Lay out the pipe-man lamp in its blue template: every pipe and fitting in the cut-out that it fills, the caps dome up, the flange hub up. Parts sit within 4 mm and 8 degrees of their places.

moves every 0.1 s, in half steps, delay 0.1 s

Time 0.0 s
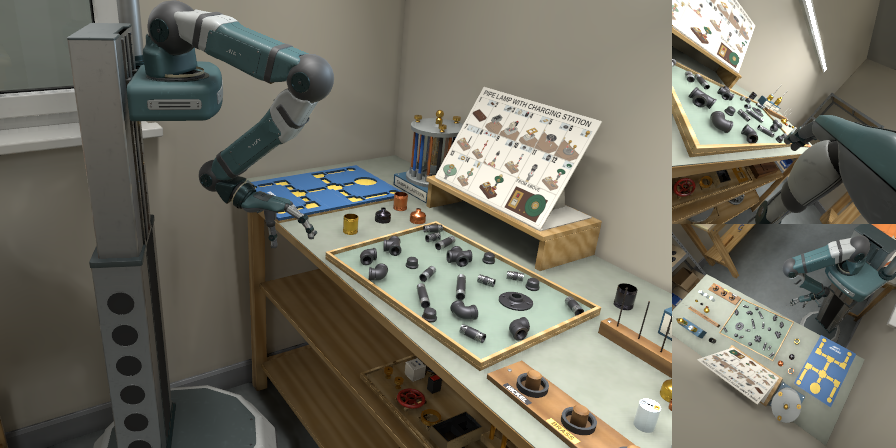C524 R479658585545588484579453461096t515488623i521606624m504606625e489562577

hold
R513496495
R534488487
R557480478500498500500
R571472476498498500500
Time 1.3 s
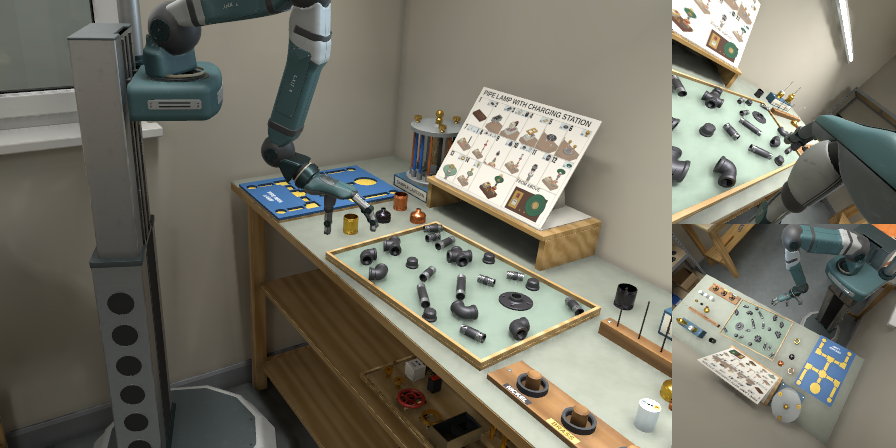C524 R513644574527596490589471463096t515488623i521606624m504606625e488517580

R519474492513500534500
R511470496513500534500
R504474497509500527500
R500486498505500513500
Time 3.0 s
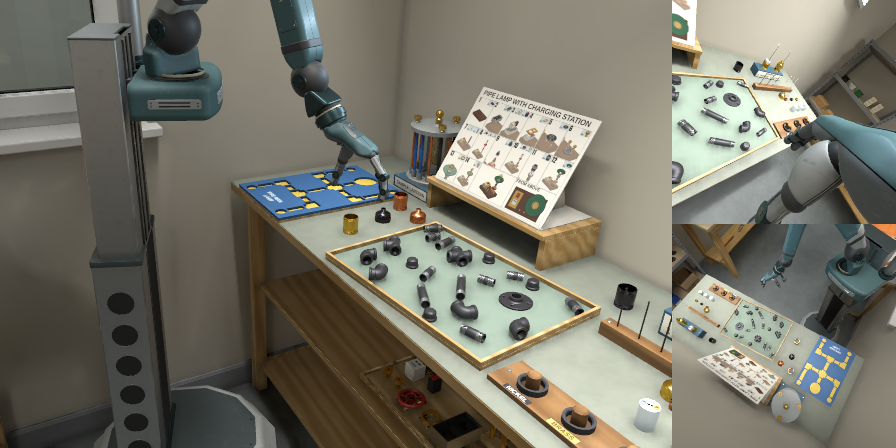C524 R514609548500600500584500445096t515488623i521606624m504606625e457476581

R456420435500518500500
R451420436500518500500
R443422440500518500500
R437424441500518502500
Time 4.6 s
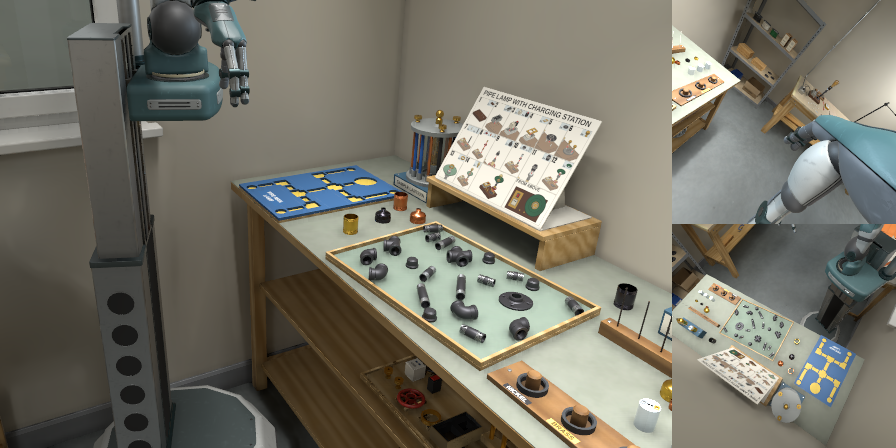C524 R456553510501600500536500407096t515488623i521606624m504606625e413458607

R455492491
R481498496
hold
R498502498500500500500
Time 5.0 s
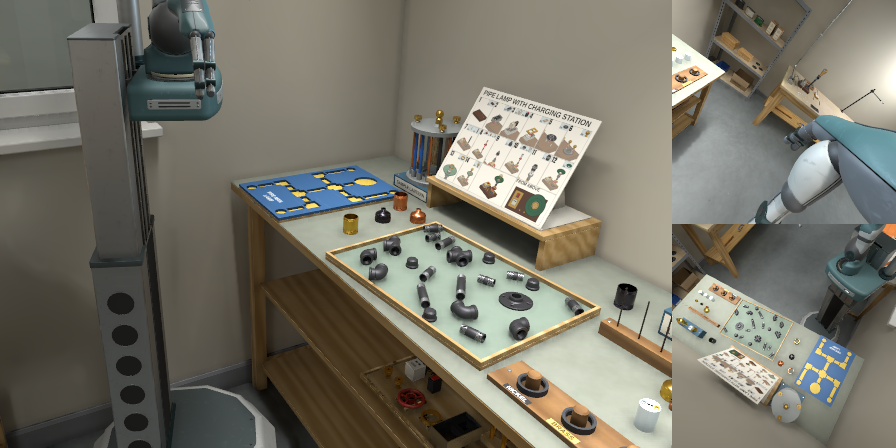C524 R447551508500600500529500404096t515488623i521606624m504606625e412458610

hold
R498504500
R500512500e500512500
R500522500e500524500
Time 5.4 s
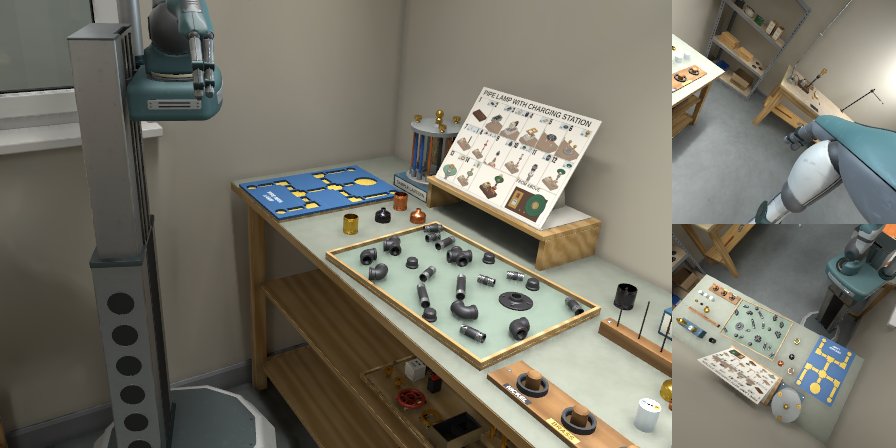C524 R447551508500600500529500404096t515488623i521606624m504606625e412458609

R500530500e500534502
R500538500e500538500
R500546500e502542498
R500552500e501542494
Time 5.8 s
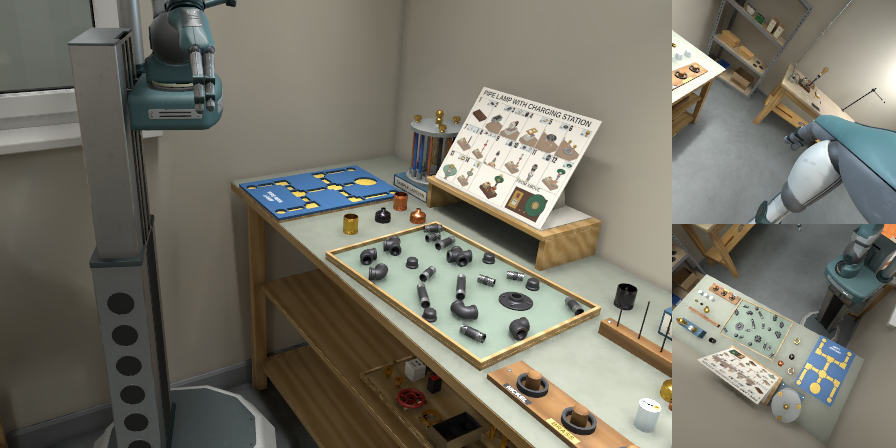C524 R447558508500600500529500404096t515488623i521606624m504606625e412464609

R500548498e501542496
R500542498e500542500
R500542500e500542500
R500540500e500542502
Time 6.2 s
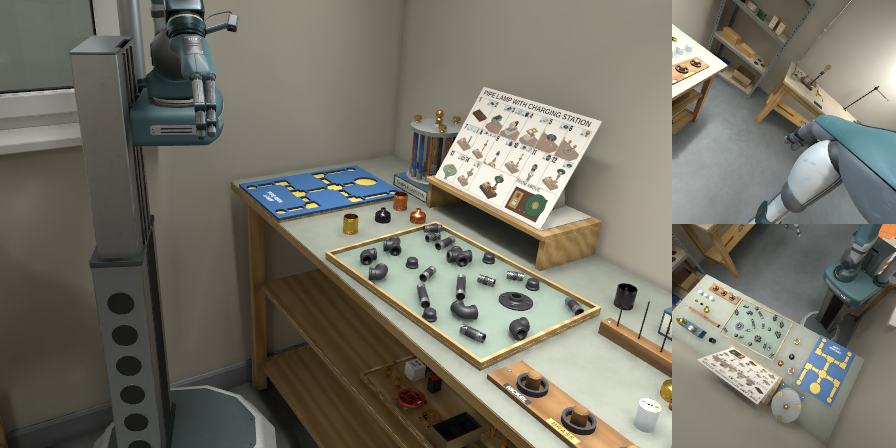C524 R447568508500600500529500404096t515488623i521606624m504606625e413473609

R500540500e500542502
R500542500e500542502
R500542500e500542502
R500542500e500542500
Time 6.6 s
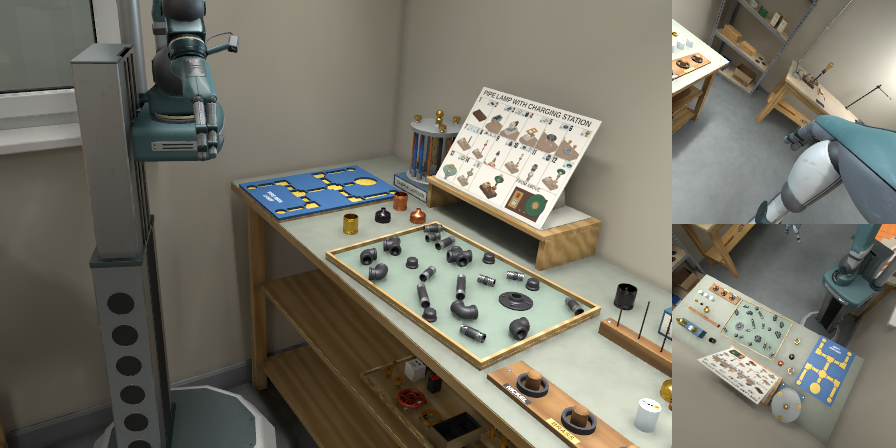C524 R447577508500600500529500404096t515488623i521606624m504606625e413482609

R500540500e500542502
R500542500e500542500
R500542500e500542500
R500540500e500542502
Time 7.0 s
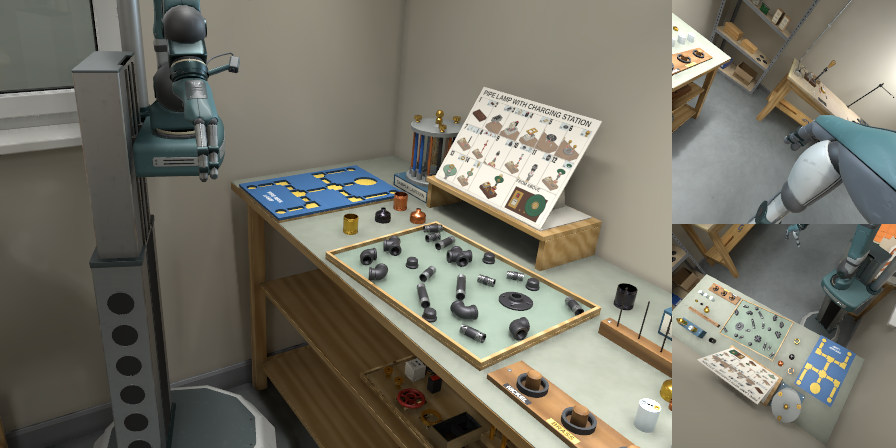C524 R447586508500600500529500404096t515488623i521606624m504606625e413491609

R500542500e500542502
R500544500e500542500
R500540500e500542502
R500542500e500542500
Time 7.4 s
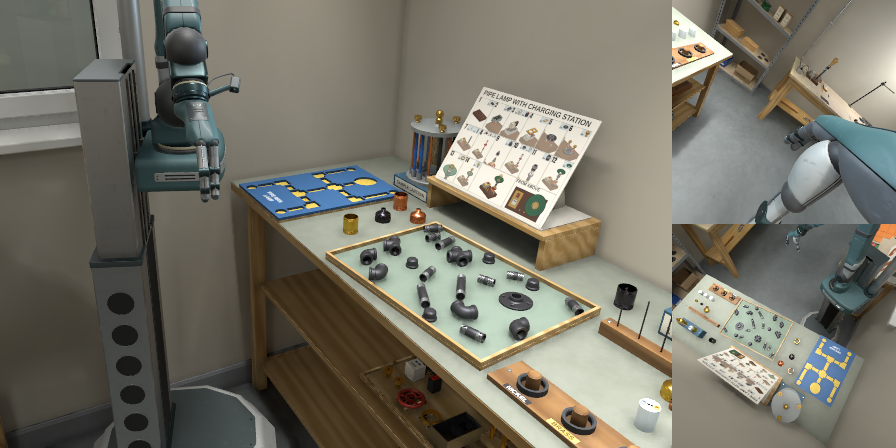C524 R447595508500600500529500404096t515488623i521606624m504606625e413500609

R500542500e500542500
R500542500e500542500
R500540500e500542502
R500540500e500542502
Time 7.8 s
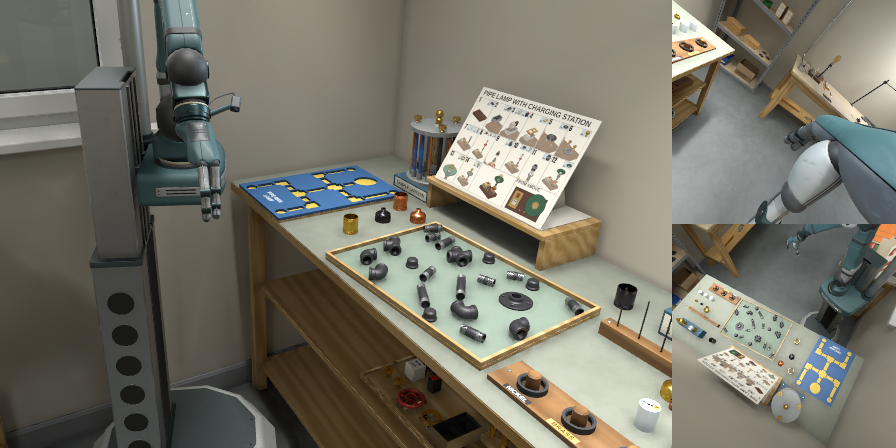C524 R447604508500600500529500404096t515488623i521606624m504606625e413509609

R500542500e500542500
R500542500e500542500
R500540500e500542502
R500534500e499542504
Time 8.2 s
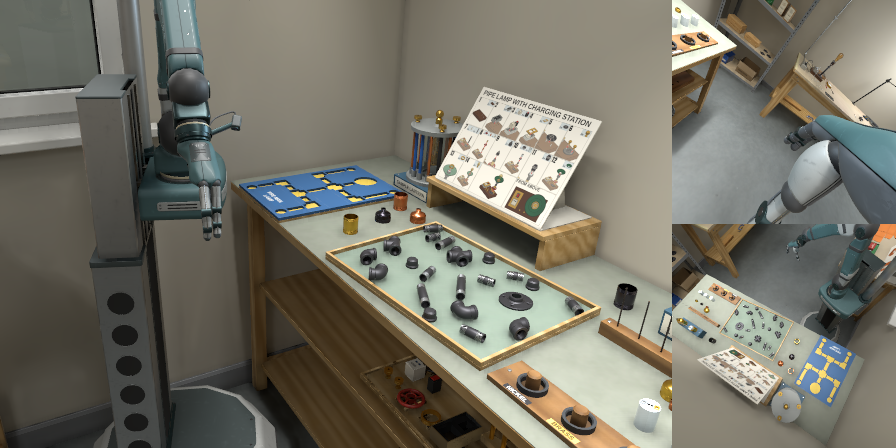C524 R447613508500600500529500404096t515488623i521606624m504606625e413518609

R500526500e497538507
R500516500e499524504
hold
hold
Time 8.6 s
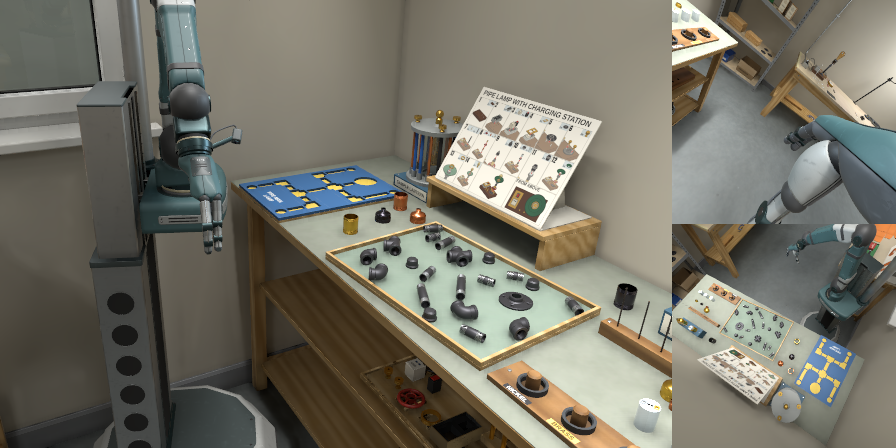C524 R447618508500600500529500404096t515488623i521606624m504606625e412526610

hold
hold
hold
E492497
E470489
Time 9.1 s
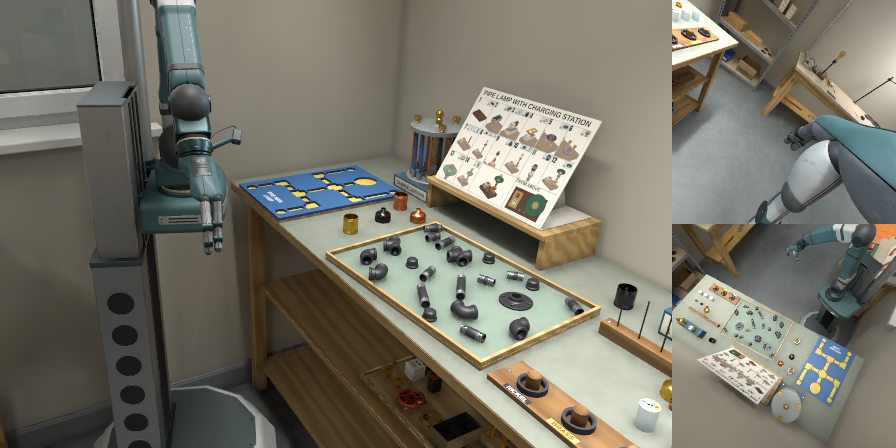C524 R447619508500600500529500404096t515488623i521606624m504606625e412526610

E437477
E404464
E379455
E368451
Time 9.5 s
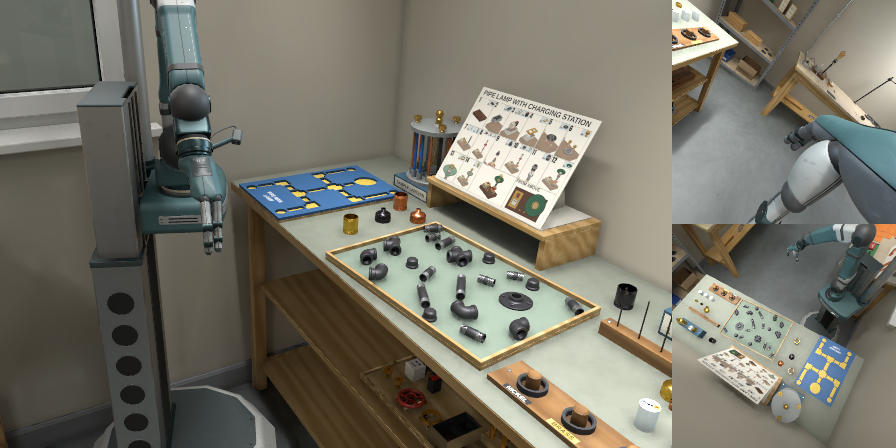C524 R447619508500600500529500404096t515488623i521606624m504606625e412526610

E373453
E394460
E427473
hold
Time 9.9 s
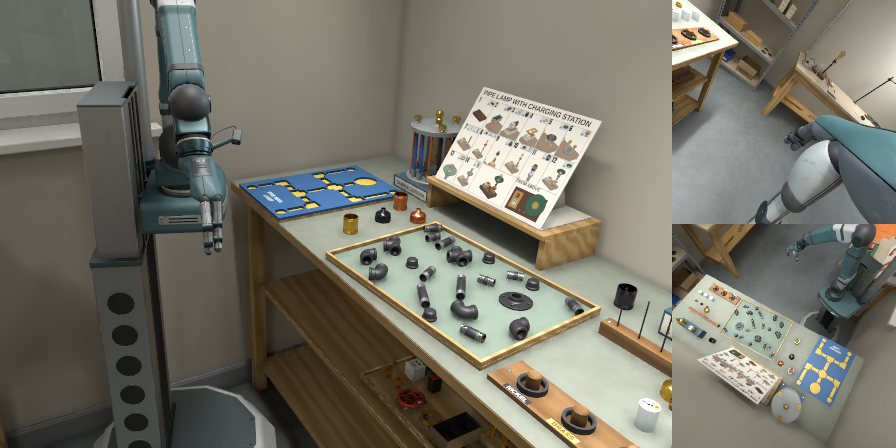C524 R447619508500600500529500404096t515488623i521606624m504606625e412526610

hold
hold
hold
hold
hold
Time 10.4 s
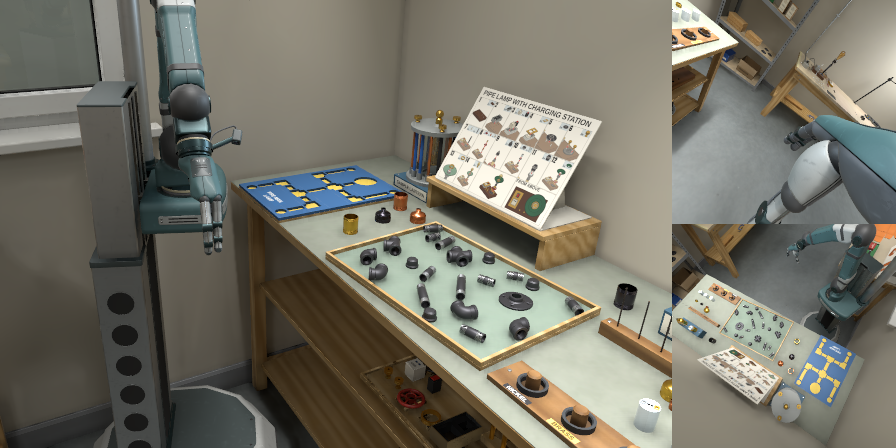C524 R447619508500600500529500404096t515488623i521606624m504606625e412526610

hold
Rm500498500
Ri498500500m500481499
Ri496500500m500456485
Ri495500500m501444462
Rm502458456
Ri498500500m502481468
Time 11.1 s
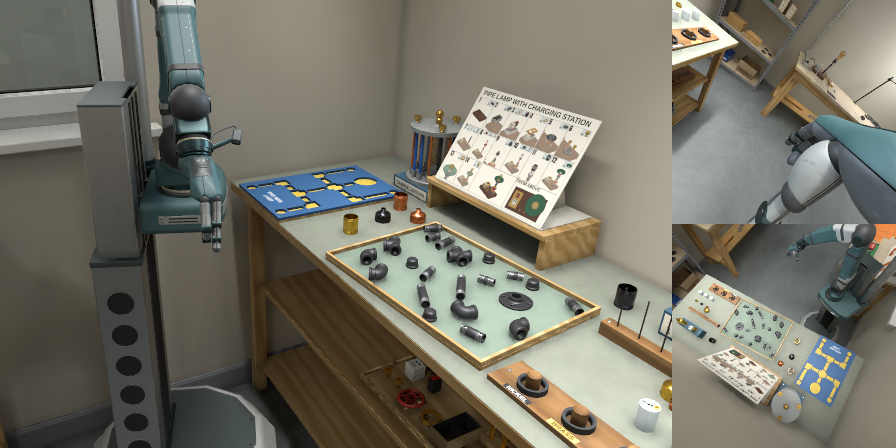C524 R447619508500600500529500404081t515488623i518606624m504562610e412526610

Rm501496486
Rm500499494
Rt500501500i499499500m500500495
R515500497500496500500t500511501i499489501
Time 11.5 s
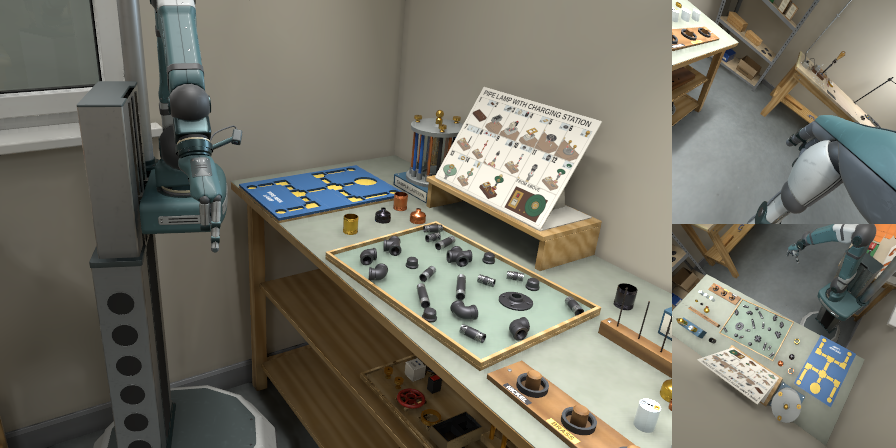C524 R447619508500600500529500404072t515488623i516605624m506544578e412526610

R543500491500490500500t500514501m500500498
R566508488500486500500t500515501i500485501
R578522485500484500500t500513500i500487500
R569540489500486500500t500513500i500487500
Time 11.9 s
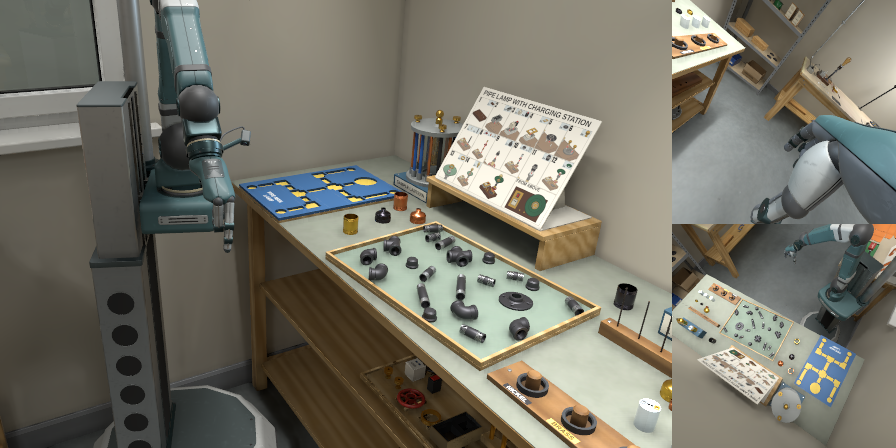C524 R454619507500600500535500406052t515501624i515593625m506544574e414526605

R548556494498490499500t500513500i500488500
R526546498t500504500i501496500
R511522501t501514498i502486498m500500498
R504504502500500500500t500502500i500496500m501500500
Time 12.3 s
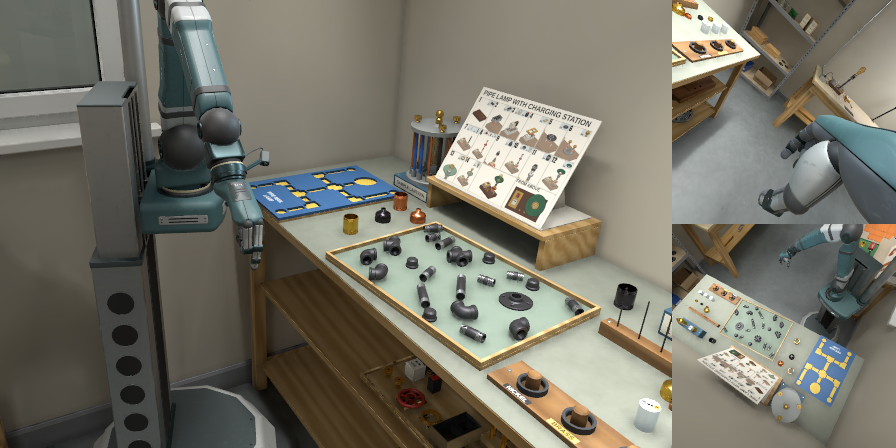C524 R464629505500600500542500409031t515515624i515578625m506543574e419527596

Rt499502500m500500501
Rt499498501m500500501
B500500502
B500500509
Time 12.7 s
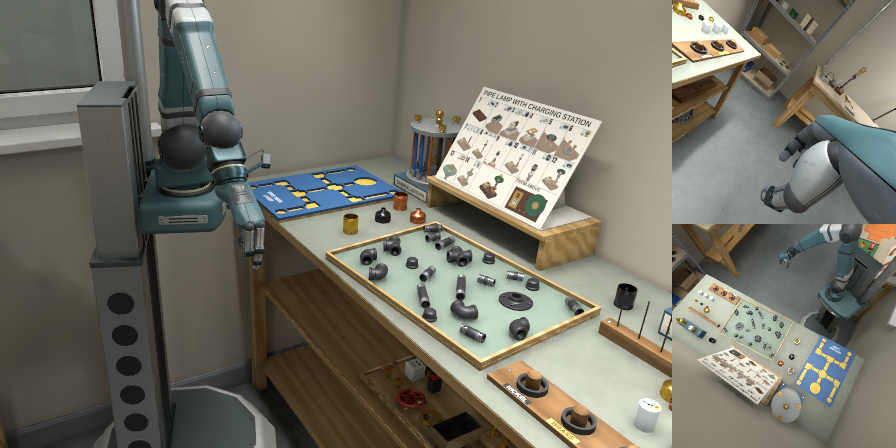C524 R465629505500600500542500409025t515519624i515574625m506543574e419527596

B500500518
B500500528
R502500501 B500500537
B500500545
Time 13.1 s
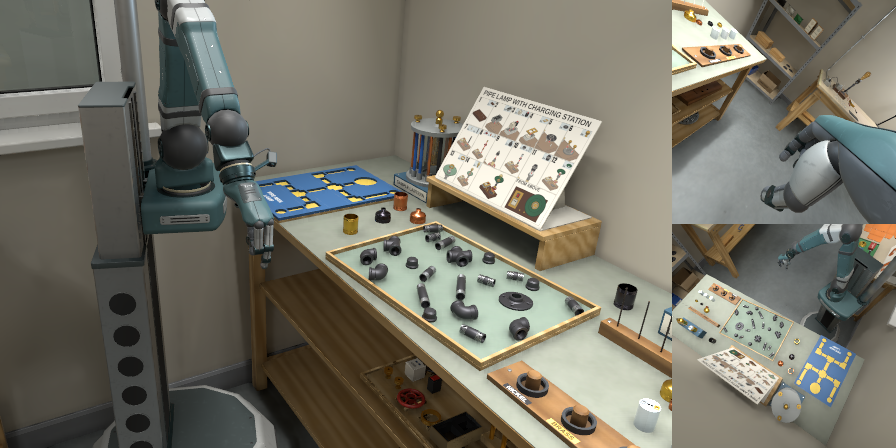C524 R470629508500600500546500411025t515519625i515574625m506543574e419527597

B500500552
R500500500500500500500 B500500559
B500500566
B500500571
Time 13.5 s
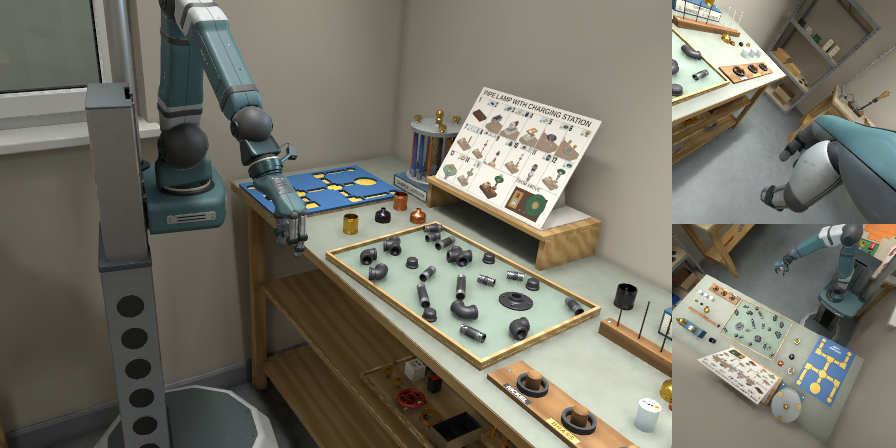C524 R484629520500600500559500419025t515519625i515574625m506543574e421527600

R501500501 B500500575
B500500579
B500500582
B500500584
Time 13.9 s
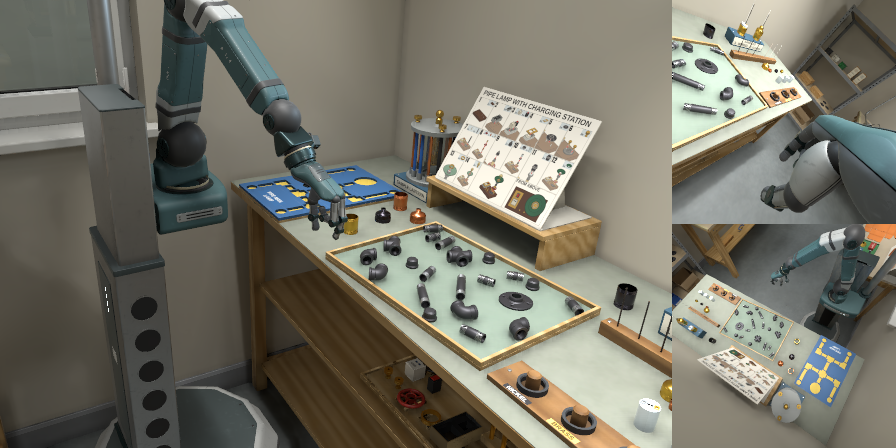C524 R501629541500600500575500434025t515519625i515574625m506543574e422527605

B500500584
B500500584
B500500582
B500500580
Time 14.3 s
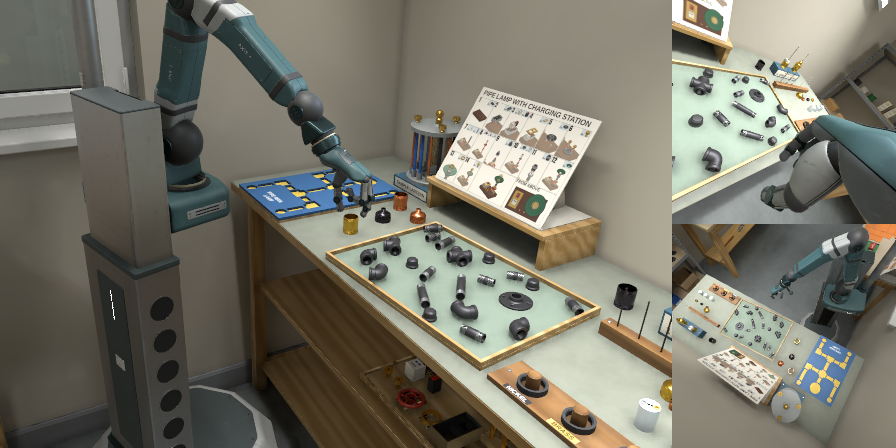C524 R514629569500600500589500454025t515519625i515574625m506543574e422527611

B500500576
B500500572
B500500566
B500500560
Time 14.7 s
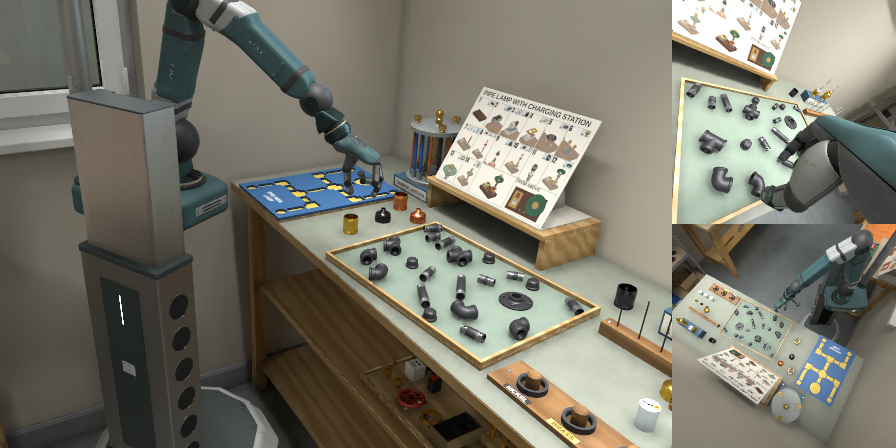C524 R520629596500600500597500476025t515519625i515574625m506543574e420527617

R500500500 B500500553
B500500545
B500500537
R500500500 B500500529
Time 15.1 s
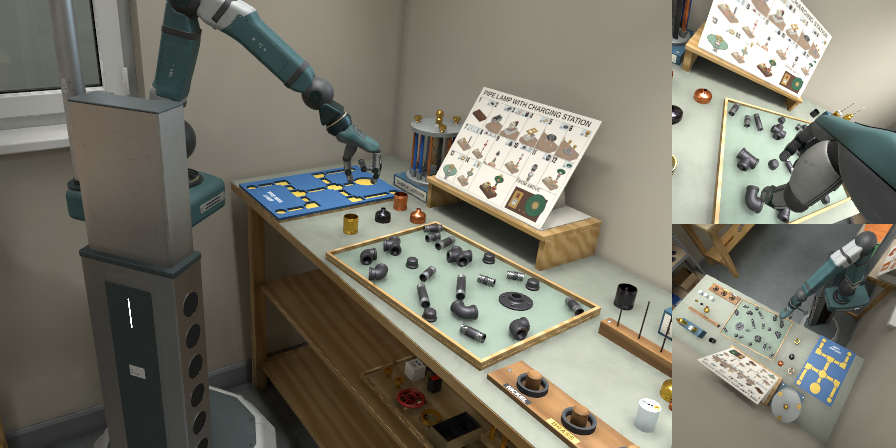C524 R520629616500600500600500492025t515519625i515574625m506543574e419527620

B500500520
B500500511
R500500498
hold
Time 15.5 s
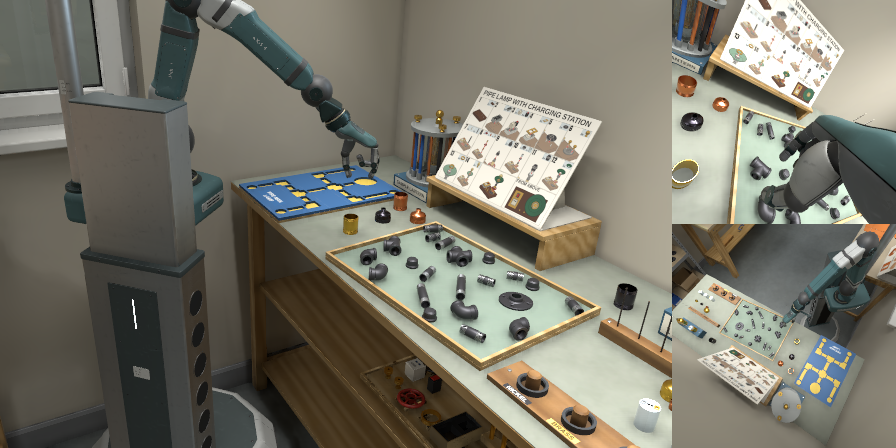C524 R519629624500600500600500498025t515519625i515574625m506543574e418527622

hold
hold
R509508476502508500500
R518516449504516498500
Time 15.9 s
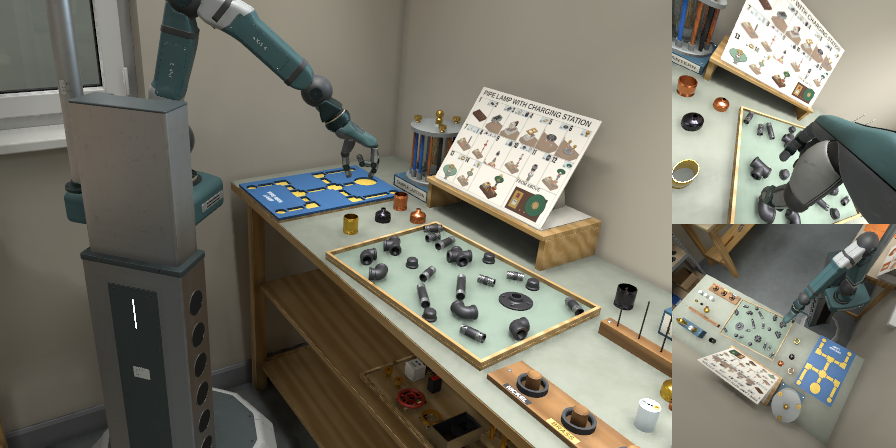C524 R520629623500600500600500498025t515519625i515574625m506543574e418527622

R527524427504522498500
R532528415504526498500
R534532403506528498500
R536532397506530498500
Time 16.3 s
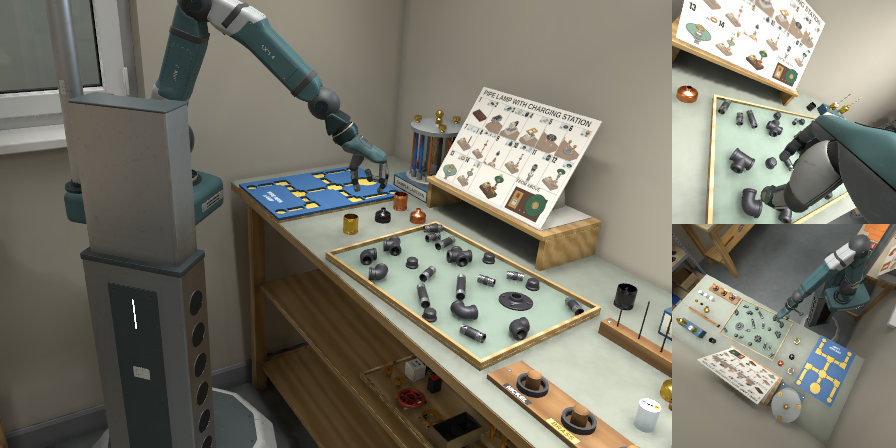C524 R526635608501600504598500480025t515519625i515574625m506543574e425529619

R536534393506530496500
R536534393506530496500
R536534393504528496500
R536534393504526496500
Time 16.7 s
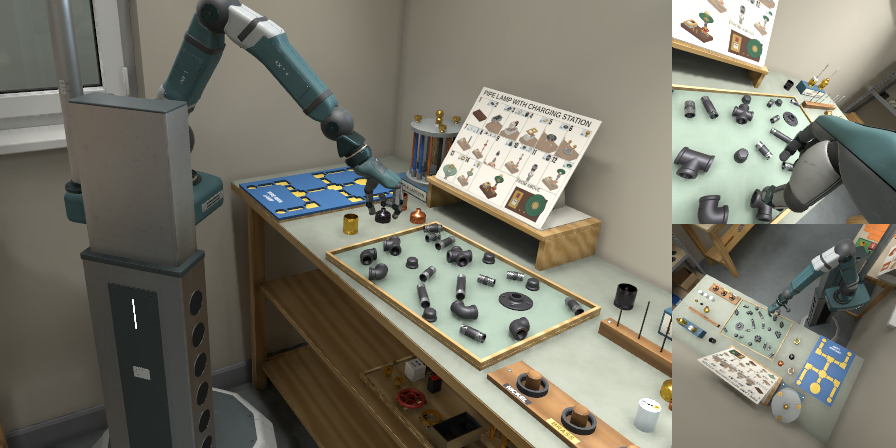C524 R534642587504600508591500460025t515519625i515574625m506543574e437534612

R535534391504526496500
R535534391504526494500
R534534393504524494500
R534534395504524496500
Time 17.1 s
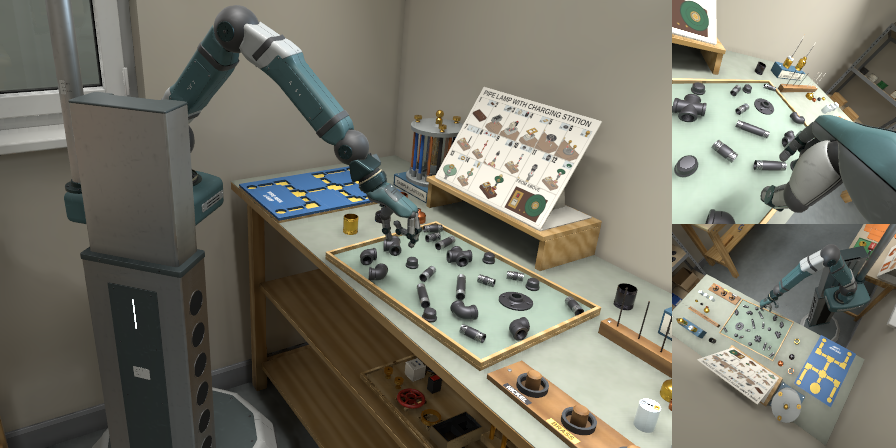C524 R542649565508599511582500443025t515519625i515574625m506543574e448542602

R534532397504522496500
R532530401504520494500
R530528411504518494500
R527526421502516496500
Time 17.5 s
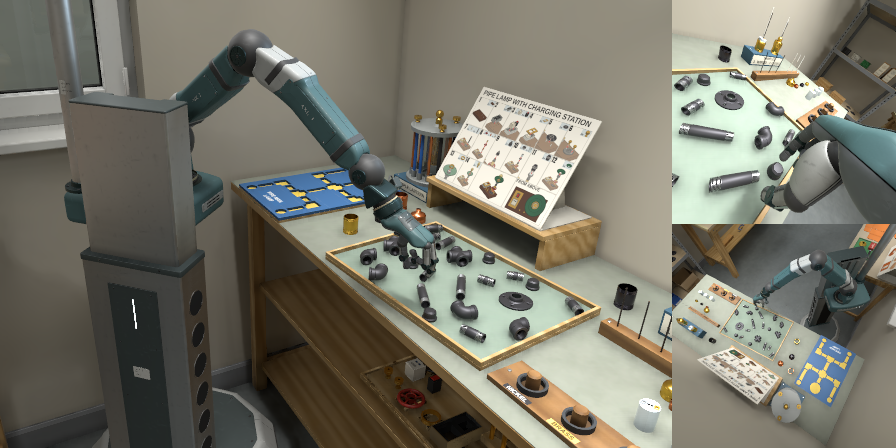C524 R550656545512598514573500431025t515519625i515574625m506543574e456553592

R523522431502514496500
R518518443502510496500
R509510466500506498500
hold
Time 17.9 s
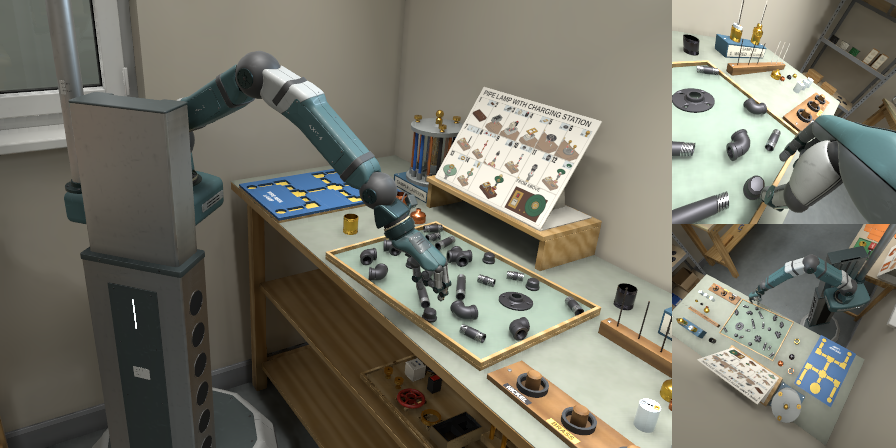C524 R555661532515598515566501425025t515519625i515574625m506543574e461562584

hold
hold
R504518512500498498500
R507540524500496500500
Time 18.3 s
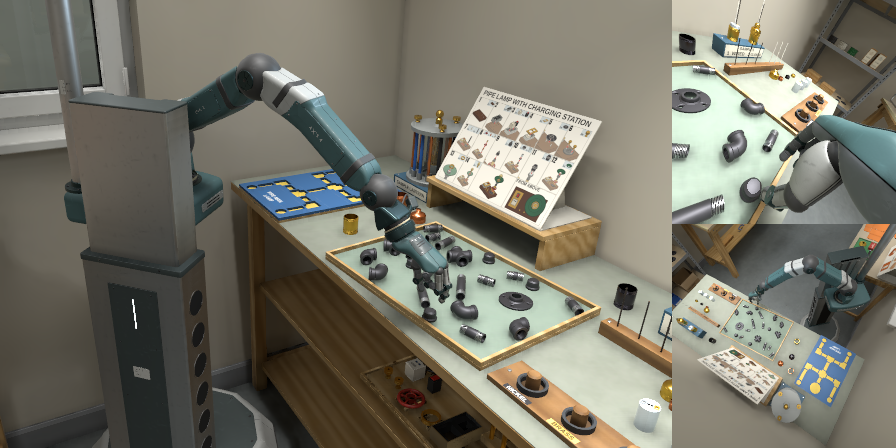C524 R555661532516598514566500425025t515519625i515574625m506543574e461563584

R505554522
R502554510
R500546502
R500534500
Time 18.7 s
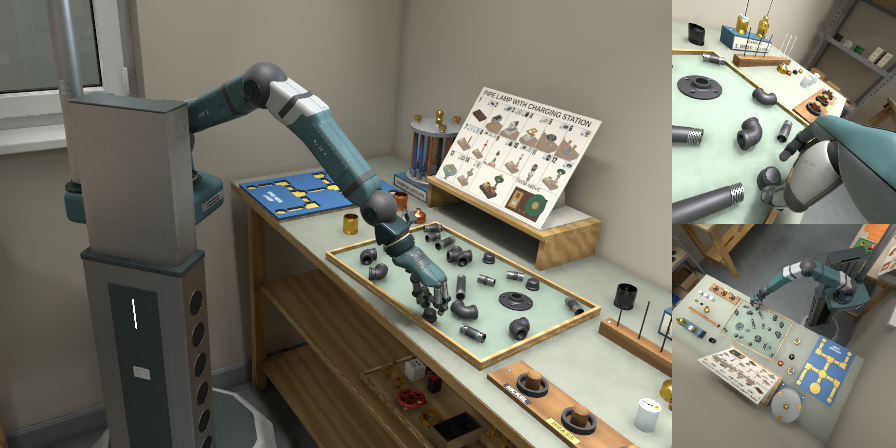C524 R555672535516598515567500426025t515519625i515574625m506543574e465568583

R500518502
hold
R500500500
hold
Rt500506500i500495500
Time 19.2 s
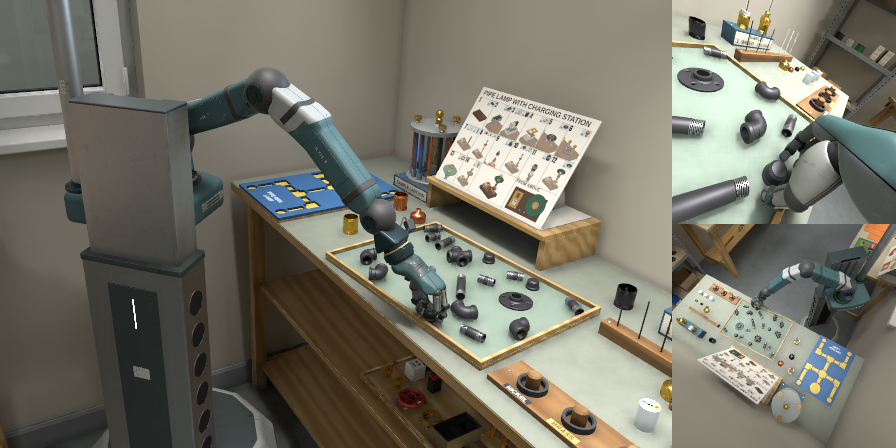C524 R555675535516598515567500426025t515519625i515574625m506543574e466570583

hold
Rt500506500i500495500
Rt500505500i500495500
Rt500505500i500495500
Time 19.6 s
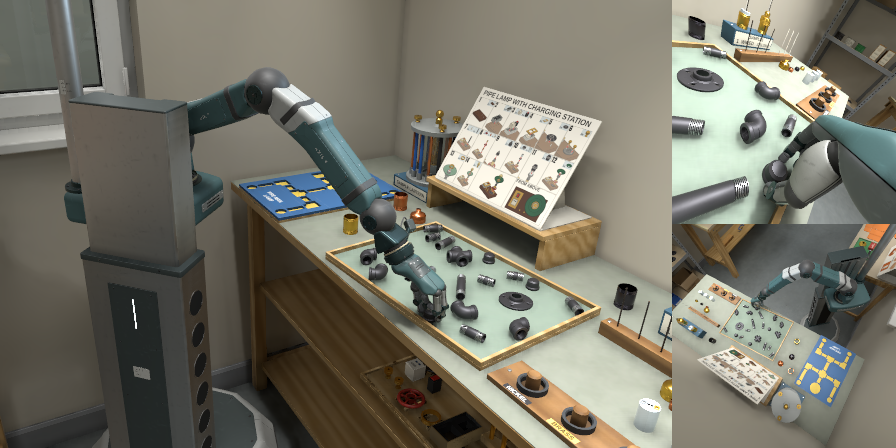C524 R555675535516598515567500426017t515525625i515569625m506543574e466570583

Rt500502500i500495500
Rt500504499i500496499
Rt501510497i501491497m500500497
Rt502514496i502488496
Rm500500497
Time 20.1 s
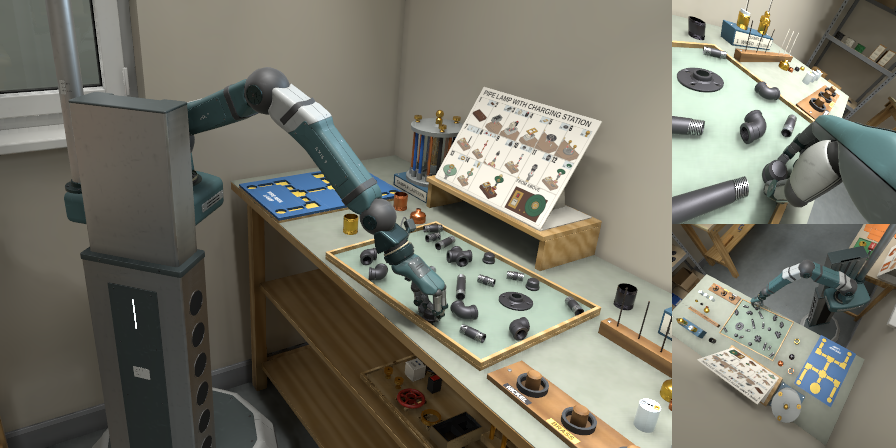C524 R556675535516598515567500426014t515526625i515567625m506544573e466570583

Rt501513497i502487497m500500497
Rm500500497
Rm500500497
R500496500
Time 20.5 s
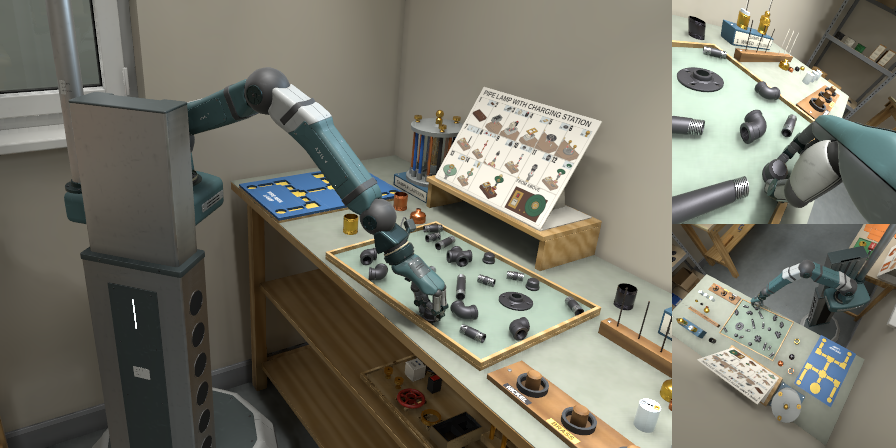C524 R556675535516598515567500426013t515527624i516567625m506544569e466570583

R500480500m500500497
R500462502
R500444512500498500500
R501436528500496500500m500500497
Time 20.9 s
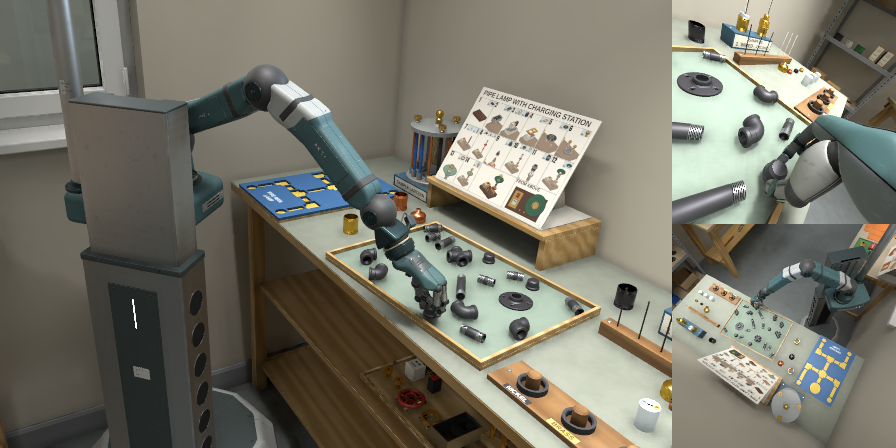C524 R556671535516598515567500426013t515527624i516567625m506544566e465568583

R500450560498490500500
R498468588498486500500
R496486606498482502500m500501499
R493494612500482502500
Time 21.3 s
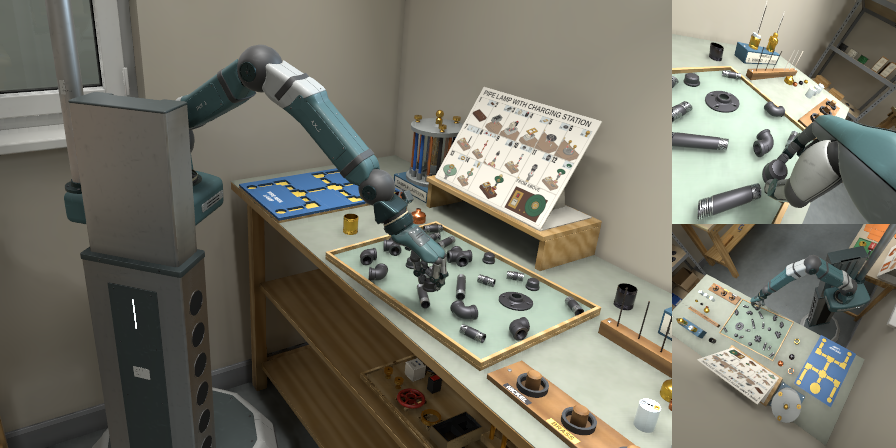C524 R555661547515598515572499431013t515527624i516567625m506544563e461559590

R489500614500480502500
R487500616498480502500
R483500615498480500500
R481498613500480500500
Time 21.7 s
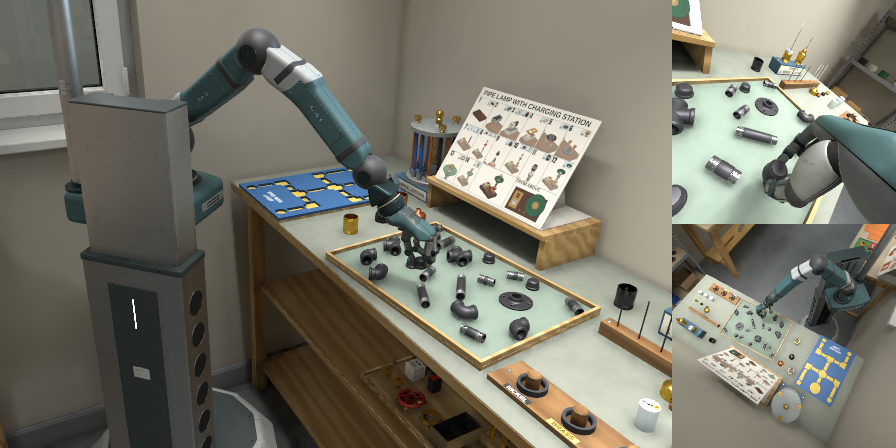C524 R553661570512598515581499442013t515527624i516567625m506545563e459552600

R477500613500480502500
R473500613500478502500
R469500613498478502500
R467498611498478500500
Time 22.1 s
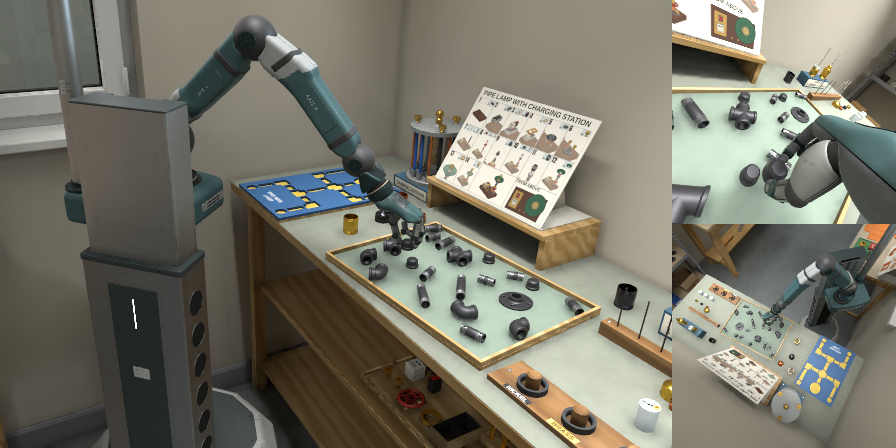C524 R547661593509598516589499455013t515527624i516567625m506545563e456546609

R463500611500478500500
R461500611500478500500
R457500608500476502500
R454498606498476502500
